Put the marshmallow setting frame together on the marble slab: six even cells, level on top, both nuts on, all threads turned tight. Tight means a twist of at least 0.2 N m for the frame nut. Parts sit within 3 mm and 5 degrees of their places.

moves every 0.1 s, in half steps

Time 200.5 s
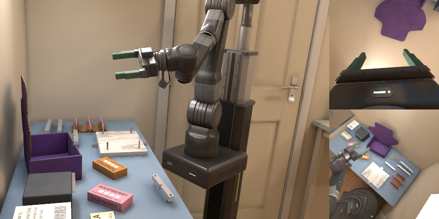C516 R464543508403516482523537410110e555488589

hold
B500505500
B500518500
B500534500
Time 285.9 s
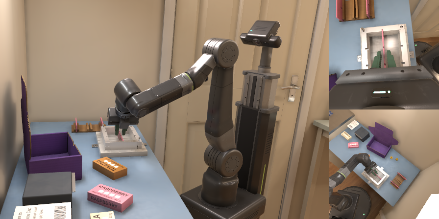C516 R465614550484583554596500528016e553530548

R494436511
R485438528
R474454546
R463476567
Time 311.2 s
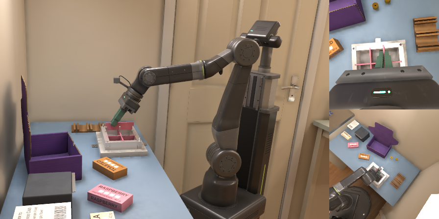C516 R457607552447584485472500596003e575528558

R498500500
hold
hold
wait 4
R500502500
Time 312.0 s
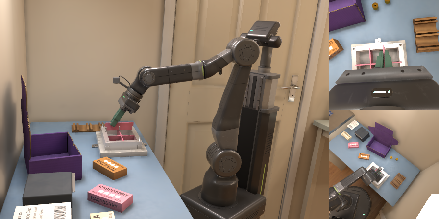C516 R457608552447584485472500596003e575528558

R500506500500498500500
R502510498
R502510498
R500510500
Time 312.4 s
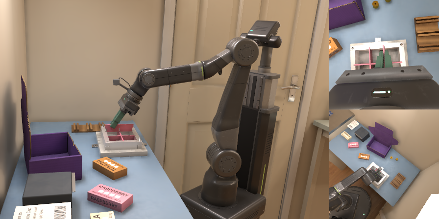C516 R457610552448584484471500596003e574528558

R500512500
R502512500
R502510500
R500510500
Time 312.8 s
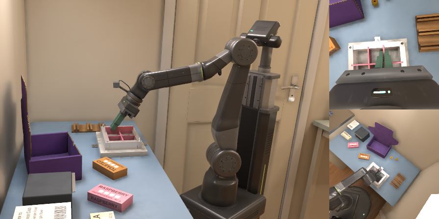C516 R457612552448584484471500596003e574528558

R500510498
R500510498
R500510500
R502510500
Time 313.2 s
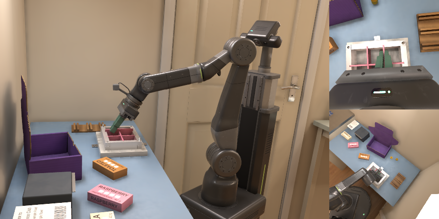C516 R457615552448584484471500596003e572528558

R502510500
R500508498
R500508498
R500508500
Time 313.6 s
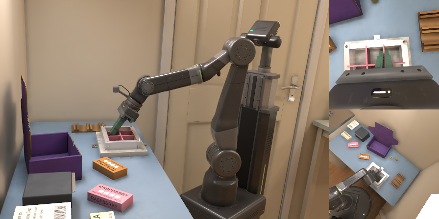C516 R457617552448584484471500596003e571528558

hold
hold
R502502500500500500513
hold
hold
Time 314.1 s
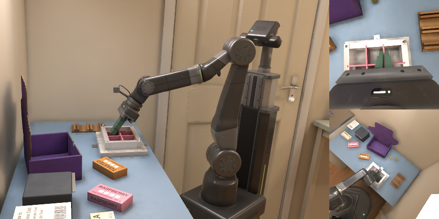C516 R457617552447583484471500596003e572528558

hold
hold
hold
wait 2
R500488498
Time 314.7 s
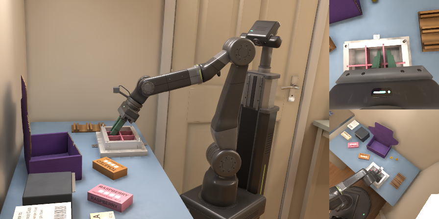C516 R457617552447583484471500596016e571528558

R500474498500500500532
R496454499500500498500
R488444498501498496500
R471456493503494492500
